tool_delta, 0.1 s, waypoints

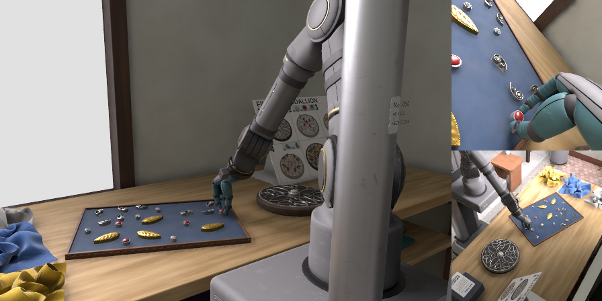R -8 346 933, -1 100 2, -57 -2 82, 7, tips 13 24 105, 13 51 105, 6 37 60. Base. Camera 373, 0 21 98, 100 0 0

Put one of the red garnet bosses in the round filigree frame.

R456502459500500501496t500503499i500498499m500500500 B501499500
